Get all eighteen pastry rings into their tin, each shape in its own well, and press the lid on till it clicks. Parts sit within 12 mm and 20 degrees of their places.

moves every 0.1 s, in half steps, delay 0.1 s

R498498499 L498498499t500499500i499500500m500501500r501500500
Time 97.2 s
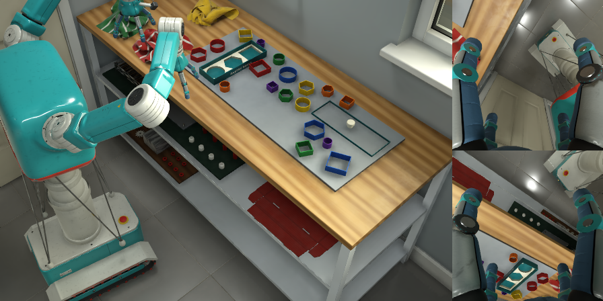C548 R457789582500600500451500587126t500427623i572500623m500572623r428500623e444749512 L416778644501600500550499414126t500573623i573500623m500427623r427500623e357740684

Lt500491500i491500500m500509500r509500500
L498500499t500488500i488500500m500512500r512500500
Lt500489500i489500500m500511500r511500500
L498500499t500492500i489500500m500511500r511500500
Lt500494500i489500500m500511500r511500500
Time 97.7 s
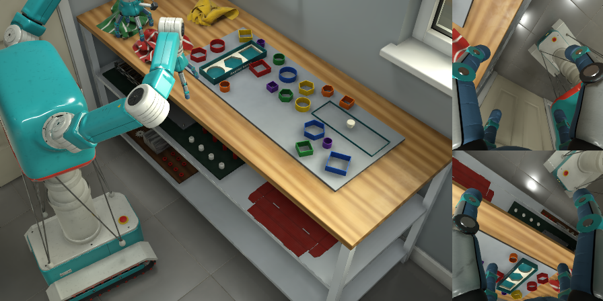C548 R457789582500600500451500587126t500427623i572500623m500572623r428500623e444749512 L416779644501600500550499414107t500560623i560500623m500440623r440500623e357740684

Lt500495500i489500500m500511500r511500500
Lt500495500i489500500m500511500r511500500
Lt500494500i489500500m500511500r511500500
Lt500492500i489500500m500511500r511500500
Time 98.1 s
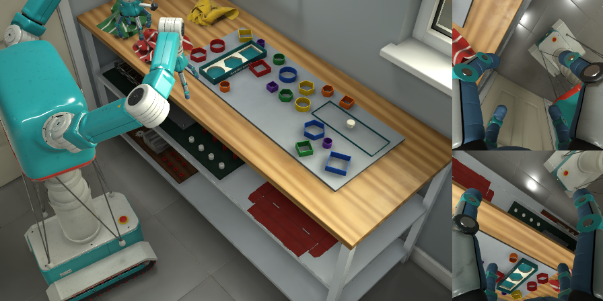C548 R457789582500600500451500587126t500427623i572500623m500572623r428500623e444749512 L416779644501600500550499414088t500554624i548500624m500452624r452500624e357740684

L496494499t500491500i488500500m500512500r512500500
Lt500491500i488500500m500512500r512500500
Lt500492500i489500500m500511500r511500500
Lt500489500i494500500m500506500r506500500
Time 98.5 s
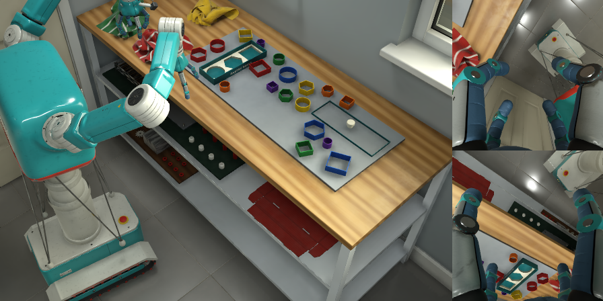C548 R457789582500600500451500587126t500427623i572500623m500572623r428500623e444749512 L416779644501600500550499414064t500543624i534500624m500466624r466500624e357740684

Lt500488500i496500500m500504500r504500500
R498496499 L498496499t500494498i490500497m500510497r510500497
R498486499e504500501 L497486498t500497500i499500500m500501500r501500500e506502505
R496470499e509494501 L497472498t500497500i501500500m500499500r499500500e513500509
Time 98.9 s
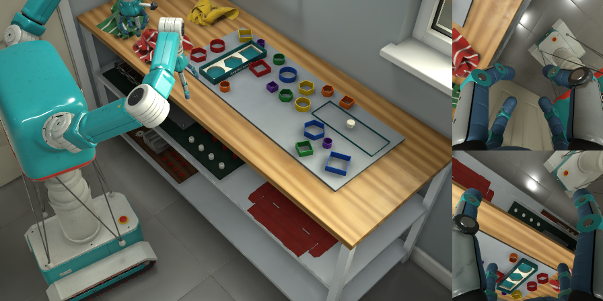C548 R457789582500600500451500587126t500427623i572500623m500572623r428500623e444749512 L416778644501600500550500414045t500532623i526500623m500474623r474500622e358740684

R497456500501500498500e509484501 L497456498501500498500e516492509
R498446499e508476503 L498446499e515484503
R498448499e506472505 L498448499e512478501
R498454499e505472504 L498452499e510474500
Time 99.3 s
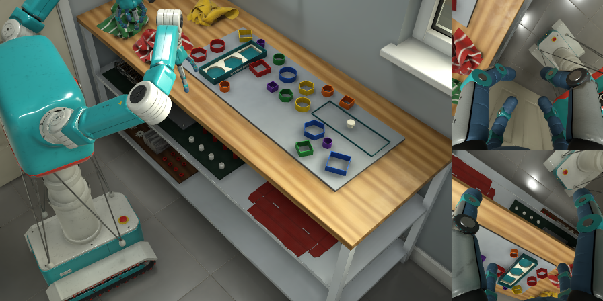C548 R457779581500600501451499587126t500427623i572500623m500572623r428500623e446744512 L416769644501600500550499414045t500529623i529500623m500471623r471500623e360737685

R498458499e505472504 L498458499e507474500
R498458499e505472504 L500460497e507476500
R498460499e505474504 L498460499e509478501
R498468499e508478503 L500468500e509482504
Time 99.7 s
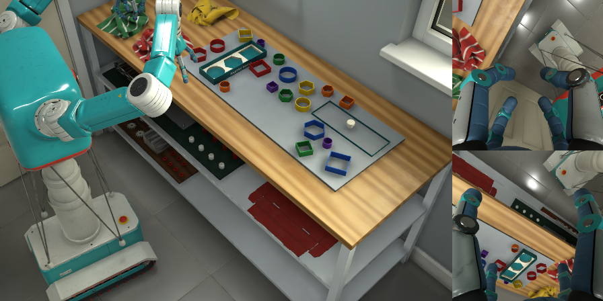C548 R457770581500600501451500587126t500427623i572500623m500572623r428500623e447738513 L416760644501600500550500414045t500529623i529500623m500471623r471500623e362731685

R499484502e509490501 L500484500e508492506
Re506500502 Le506502505
hold
hold
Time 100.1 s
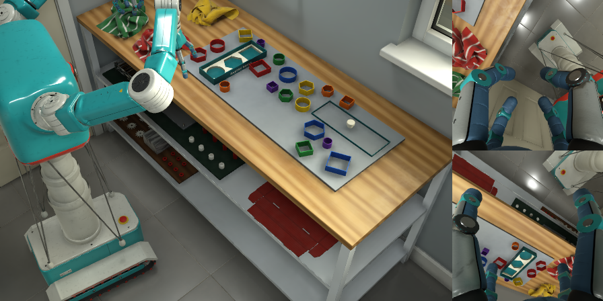C548 R457768582500600500451500587126t500427623i572500623m500572623r428500623e448737513 L416757644501600500550500414045t500529623i529500623m500471623r471500623e363731686

hold
hold
B500500494
B500500481
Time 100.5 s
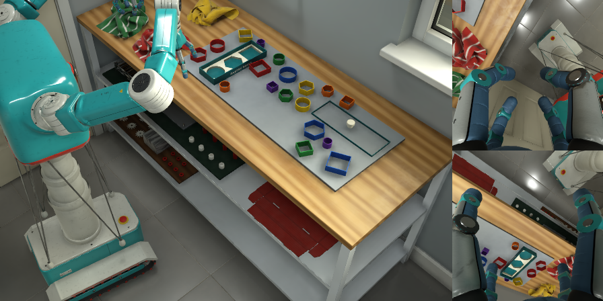C548 R457768582500600500451500587126t500427623i572500623m500572623r428500623e448737513 L416757644501600500550500414045t500529623i529500623m500471623r471500623e364731686

R498496496 B501500464
L496496495 B501499450
L501498496 B501497441
R501500498 B502495434
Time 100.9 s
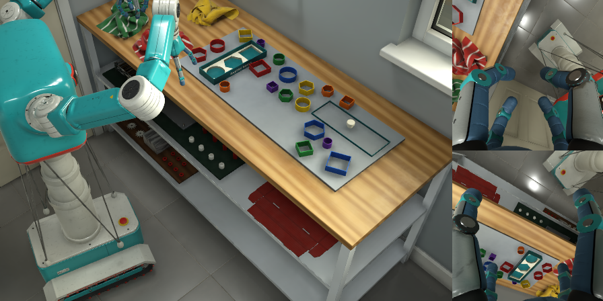C548 R456767569500600501461500592126t500427623i572500623m500572623r428500623e437737500 L422757635501600500540500409045t500529623i529500623m500471623r471500623e377731683

B502493431
B502491435
B501488441
B502486449
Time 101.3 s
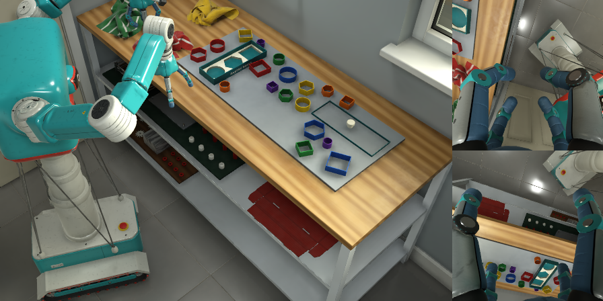C548 R452768549500600501478499598126t500427623i572500623m500572623r428500623e423737486 L431757620501600500523500403045t500529623i529500623m500471623r471500623e393731676

B502484458
B503483472
R500498503 B503481488
B505480494
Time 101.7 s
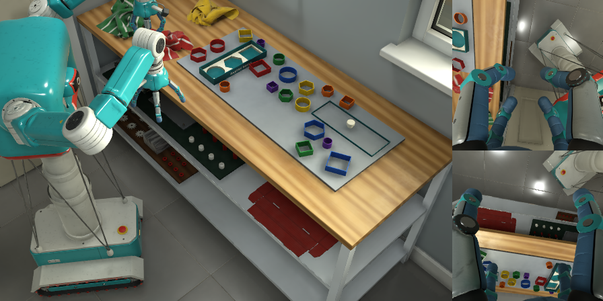C548 R447768536500600501491499600126t500427623i572500623m500572623r428500623e411737477 L435757609501600500511500401045t500529623i529500623m500471623r471500623e404731670

B508480490
B512479485
L501498498 B516478483
B521477477
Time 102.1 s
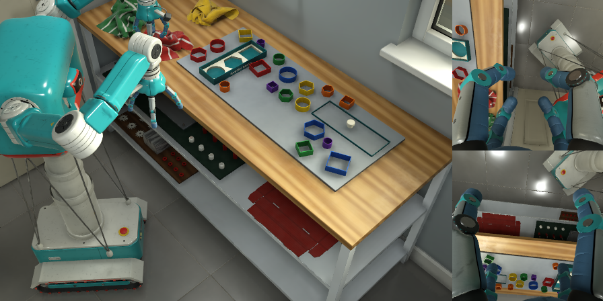C548 R446767529501600500498500600126t500427623i572500623m500572623r428500623e406737473 L439757603501600500504500400045t500529623i529500623m500471623r471500623e413731665

B525477471
R501498498 B528475464
L501498498 B531474457
L501498498 B533472451
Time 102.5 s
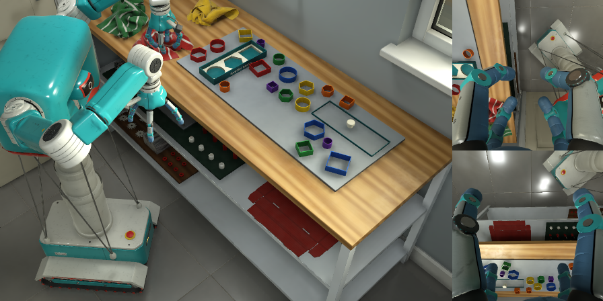C548 R447767515500600500512500599126t500427623i572500623m500572623r428500623e399737465 L451757589501600499489500401045t500529623i529500623m500471623r471500623e434731655

R500498497 B535471447
B537469445
B538467442
B538465441
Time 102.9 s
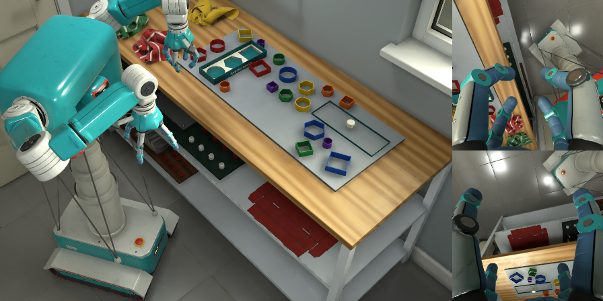C548 R445767491501600500536500593126t500427623i572500623m500572623r428500623e384737453 L467757562501600499465500406045t500529623i529500623m500471623r471500623e470731626

L498498499 B538463441
R498498499 B537460444
B535458447
B533456450
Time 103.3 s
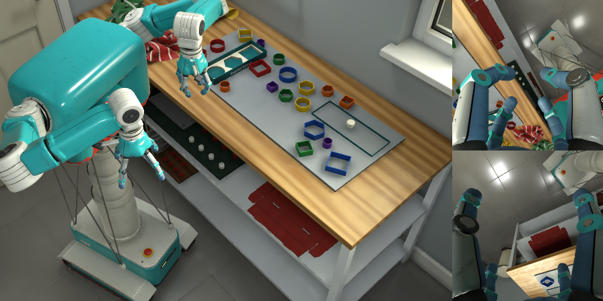C548 R438767469500600500557500582126t500427623i572500623m500572623r428500623e370737447 L476757533501600499444500417045t500529623i529500623m500471623r471500623e494731594

B531454456
B528452462
B524450469
B520448477
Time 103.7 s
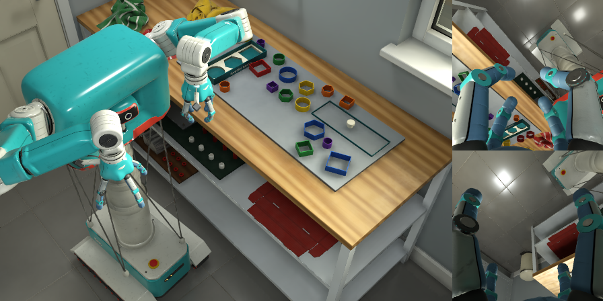C548 R430767454501600500570500571126t500427623i572500623m500572623r428500623e362737444 L479757510500600499431500428045t500529623i529500623m500471623r471500623e505731572

R499496502 B515447486
B510445495
R499496504500500500500 L496496505500500500500 B506444504
hold
